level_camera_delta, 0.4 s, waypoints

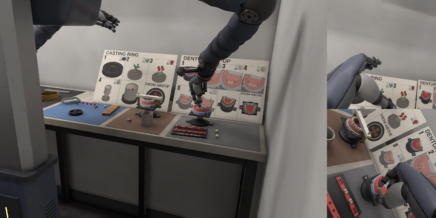R 149 300 1024, 16 98 10, -29 -5 96, 7, tips 15 31 125, 16 62 126, 6 43 74, -10 41 65, -22 39 59. L -221 15 1253, 81 55 18, 2 29 -96, 96, tips 15 12 123, 21 -106 124, 4 -106 125, -13 -107 122, -28 -104 102. Base. Camera 410, 1 31 95, 100 -3 0

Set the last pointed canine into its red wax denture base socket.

R440521456497544499499t500501500i500499500m500500500r500500500l500500500 L500500500 B500500500
